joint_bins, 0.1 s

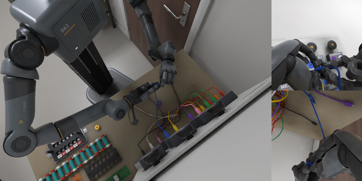R joints 37 66 -80 120 16 10 -125, 471 13 194, 45 84 30, -21 42 -88, 0, tips 16 37 123, 24 53 126, 6 53 126, -13 42 57. L joints 3 39 -39 103 -11 30 61, 496 23 199, 30 -87 -40, -43 25 -86, 0, tips 16 -35 107, 25 -55 110, 6 -45 63, -14 -43 56. Torso joints 740. Base. Camera 587 -229 911, -25 23 -94, 82 56 -8

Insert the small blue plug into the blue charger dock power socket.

128 128 128 128 128 128 128 0 128 128 128 128 128 128 128 128 128 128 128 128 128 128 128 128 128 128 128 2 128 128 128 128 128 128 128 128 128 128 128 128 128 128 128 128
